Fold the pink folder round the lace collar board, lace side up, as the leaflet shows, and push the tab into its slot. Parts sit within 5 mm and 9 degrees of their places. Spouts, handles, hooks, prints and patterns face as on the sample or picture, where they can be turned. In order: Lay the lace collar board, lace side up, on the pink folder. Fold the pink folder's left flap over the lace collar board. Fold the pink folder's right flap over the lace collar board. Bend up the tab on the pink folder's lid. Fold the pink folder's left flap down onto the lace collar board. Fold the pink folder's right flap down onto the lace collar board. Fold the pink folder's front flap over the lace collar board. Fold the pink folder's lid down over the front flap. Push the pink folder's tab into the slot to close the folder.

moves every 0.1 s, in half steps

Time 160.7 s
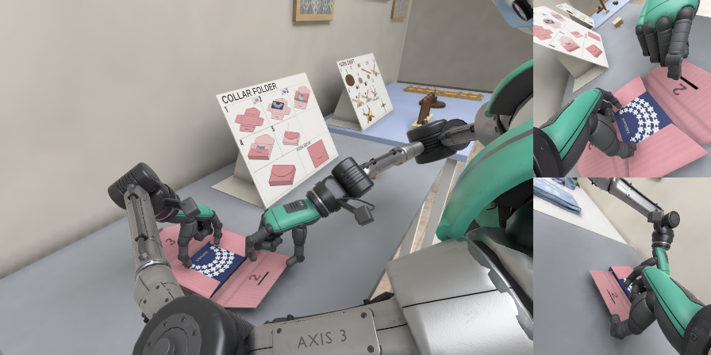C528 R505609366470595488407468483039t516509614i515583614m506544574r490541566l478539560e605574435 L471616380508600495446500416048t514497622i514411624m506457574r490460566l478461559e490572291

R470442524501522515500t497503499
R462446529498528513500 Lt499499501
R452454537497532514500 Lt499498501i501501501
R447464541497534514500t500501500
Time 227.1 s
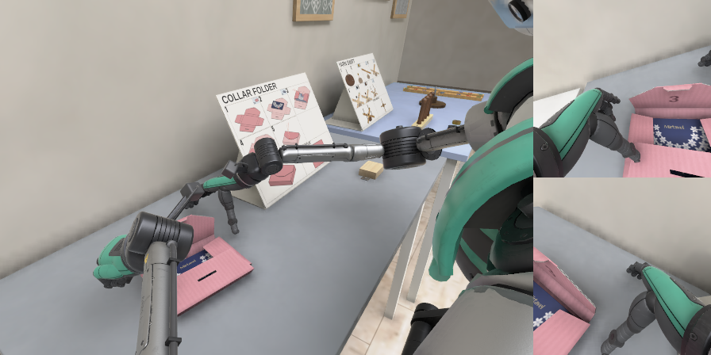C528 R469615408477596482417490555096t515471613i521622613m504623615r487623611l472618591e584575426 L448609356502595531593510466070t514511623i515396624m506457574r490460566l479461560e497570251

R512498491501506502500 L518464479
R514498491501508502500 L525468474500502500500
R515498488500510500500 L526474471t501501500
R514500486499510498500 L524482472
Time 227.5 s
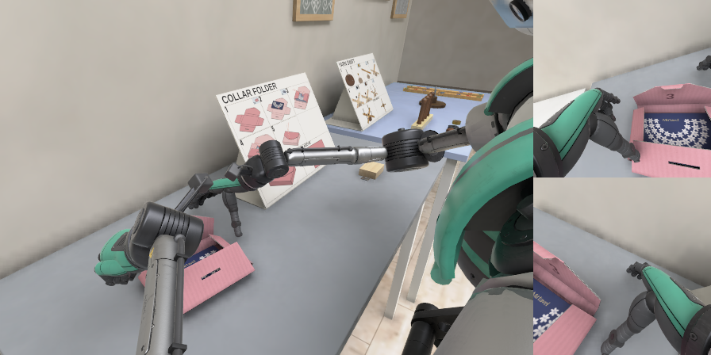C528 R472615406475596484421490560096t515471613i521622613m504623615r487623611l472618591e586577426 L453603350502595531593510465070t514511623i515396624m506457574r490460566l479461560e498565245

R516500486499510498500 L507492478500504500500
R516500486500510500500 L484500485500510500500
R516500486500510500500 L463504492500516500500
R516500486500510500500 L451508501500520500500
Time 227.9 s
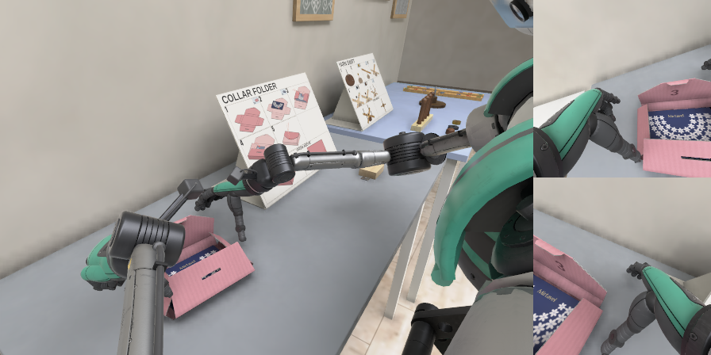C528 R476615402474596486426490566096t515471613i521622613m504623615r487623611l472618591e587579425 L449603347504595531590510457071t515512623i515396624m506457574r490460566l479461560e499561241

R514500484500510500500 L445514518500522500500
R510500486500508500500 L446520534500520500500
R506500487500506500500 L459526538500516500500e480524550
R504502488500506500500 L472532536500512500500
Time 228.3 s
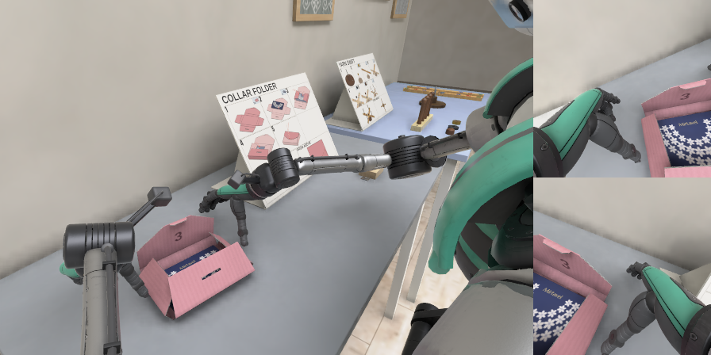C528 R477615400473595487430490571096t515471613i521622613m504623615r487623611l472618591e587580424 L439608354509595530583509445071t515512623i515396624m506457574r490460566l479461560e495566250

R500500487 L487530524501506502500
R498500490499502498500 L500528513
R497500492 L504522505
L504514505500500500500
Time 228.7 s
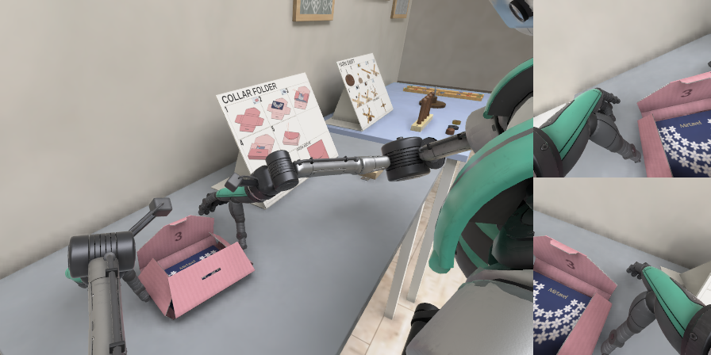C528 R477615398474596487431490572096t515471613i521622613m504623615r487623611l472618591e585581423 L439614357509595530582510444071t515512623i515396624m506457574r490460566l479461560e495569253

R499500498 L503506501
hold
L500500500
hold
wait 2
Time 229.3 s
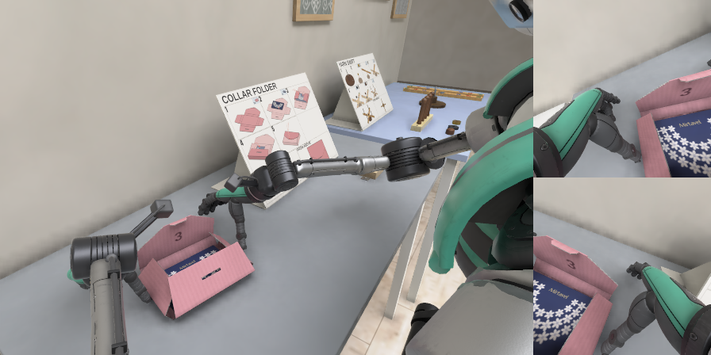C528 R477615398474596487431490572096t515471613i521622613m504623615r487623611l472618591e585581422 L439615357509595530582510444071t515512623i515396624m506457574r490460566l479461560e495569254

R497500497e494494502 L502500499
R493500492 L504502501
R492498490 L508500504
R490494491 L509496507
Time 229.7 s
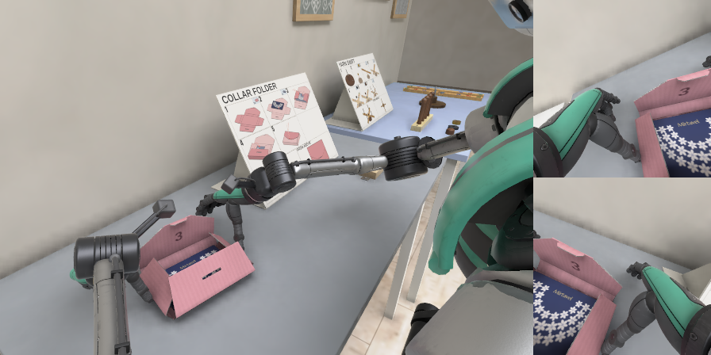C528 R476615396474596487431490572096t515471613i521622613m504623615r487623611l472618591e584580422 L440615357509595530582510444071t515512623i515396624m506457574r490460566l479461560e495569254

R490494491 L510496509
R490496491 L512496510
R490500489 L512498510
R488502490 L512502510t501500500
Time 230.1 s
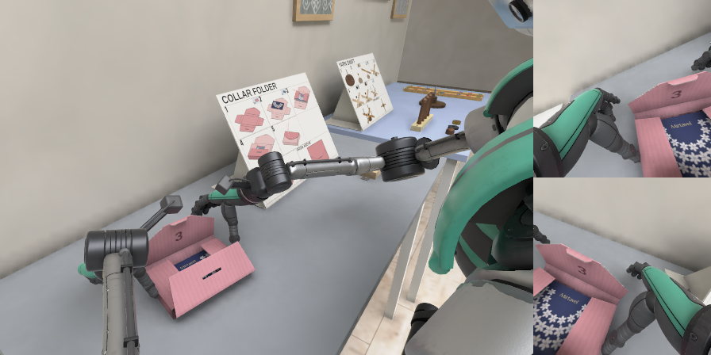C528 R473615394474596487431490572096t515471613i521622613m504623615r487623611l472618591e581580420 L442614359509595530582510444071t514512623i515396624m506457574r490460566l479461560e495570254

R490504491t501501500 L510504509
R493504492 L509506507
R494506494 L508506505t502500500
R494506496t501499500 L506506506
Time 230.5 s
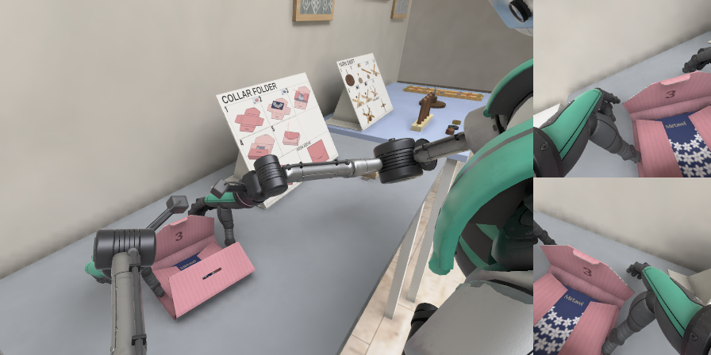C528 R472616393474596487431491571096t514471612i521622613m504623615r487623611l472618591e579580419 L444615361509595530582510443071t514512623i515396624m506457574r490460566l479461560e495571255

R497504497t501498499
Rt501497499
L500502500
hold
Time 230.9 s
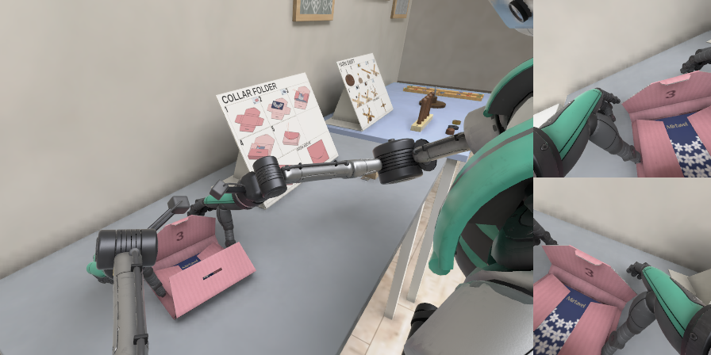C528 R471616392474596487431491571096t514468611i521622613m504623615r487623611l472618591e579581418 L444616361509595530582510443072t515513623i515396624m506457574r490460566l479461560e495571256

Lt502499501
hold
Rt502500499 Lt502498500
hold
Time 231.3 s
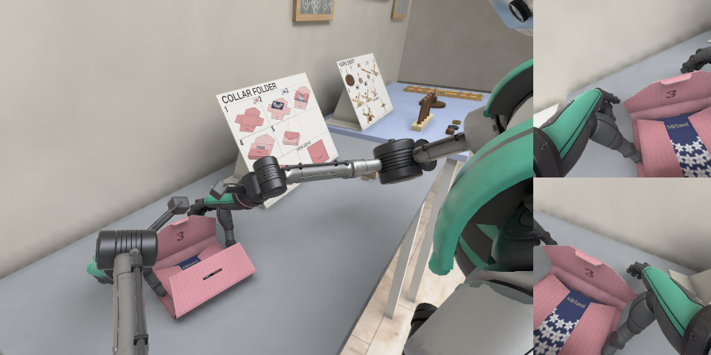C528 R471616392474596487431491571096t514467610i521622613m504623615r487623611l472618591e579581418 L444616361509595530582509443071t515512623i515396624m506457574r490460566l479461560e495571256

hold
Rt502499500 Lt501499501
hold
Rt501499499
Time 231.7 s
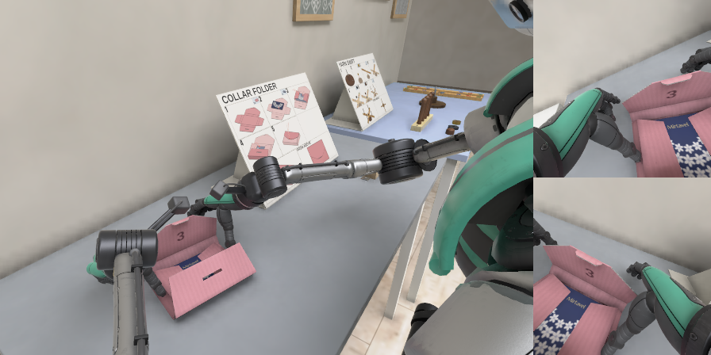C528 R471616392474596487431490571096t515467610i521622613m504623615r487623611l472618591e579581418 L444616361509595530582510443071t515512623i515396624m506457574r490460566l479461560e495571256

L503502501
R498502501500498500500t501499499 L503504503500498500500
R497502503500496500500 L505502502500494500500
R497500510501492502500 L510502503501490502500
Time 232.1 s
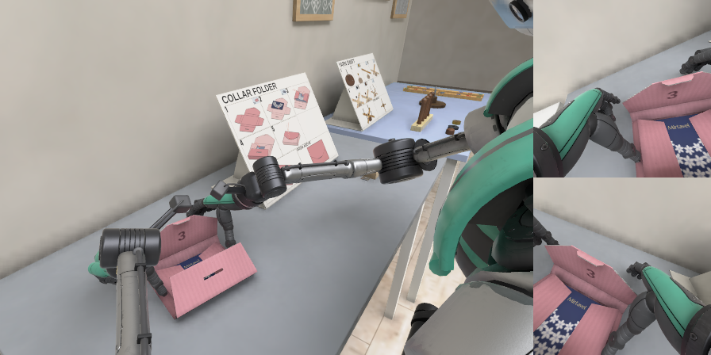C528 R471617393474596487429490570096t514465609i521622613m504623615r487623611l472618591e579580418 L445616361509595530583509445071t515512623i515396624m506457574r490460566l479461560e495572256

R495498517501486502500 L516502503501484502500
R495500521500480500500t502500500 L520502503500478500500
R492500524500476500500 L523504504502476499500
R492500524500476500500 L525504506503474501500
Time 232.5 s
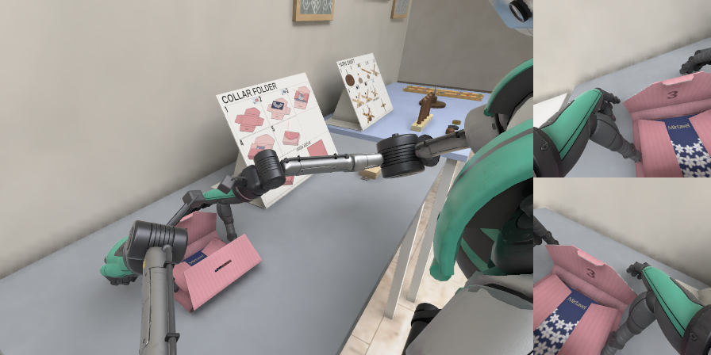C528 R470617397476596483419490558096t515465609i521622613m504623615r487623611l472618591e582579422 L449616362504595531591509459071t515512623i515396624m506457574r490460566l479461560e497574256

R493498522500476500500 L528502507501472502500
R494498519500476500500 L526502508500474500500
R495500517500482500500t501500500e503484514 L522502507500480500500t501500500
R496500512501488502500 L516502503501486502500
